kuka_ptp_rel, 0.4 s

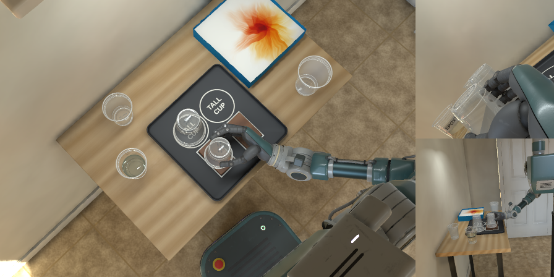R joints -17 46 -35 108 40 30 67, 384 -73 85, 34 94 -1, 93 -33 18, 57, tips 17 10 125, 21 82 126, 4 81 125, -13 80 122, -27 80 109. Torso joints 737. Base. Camera 225 106 1224, 17 -15 -97, -62 -78 1

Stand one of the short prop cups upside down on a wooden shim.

PTP_REL {A1 -0.20, A2 0.23, A3 0.16, A4 0.21, A5 0.08, A6 0.05, A7 0.03}
GRIP(58.5)
SET_thumb({thumb_x 1.9, thumb_y -5.1, thumb_z 0.3})
SET_index({index_x 0.2, index_y 3.1, index_z 0.1})
SET_middle({middle_x 0.0, middle_y 1.9, middle_z 0.4})
SET_ring({ring_x -0.1, ring_y 3.6, ring_z 0.3})
SET_little({little_x -0.1, little_y 1.5, little_z 0.0})
